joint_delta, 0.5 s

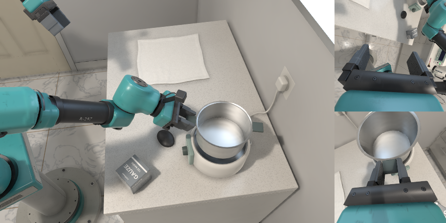R joints 12 22 113 -119 38 -58, 681 -461 179, 64 -52 -57, -63 -78 0, 32. L joints -43 11 108 -5 38 -151, 478 -36 337, 32 -52 -79, -32 -85 43, 94. Camera 435 -798 806, 27 52 -81, 86 -51 -4

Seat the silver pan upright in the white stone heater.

R511515504460505538468
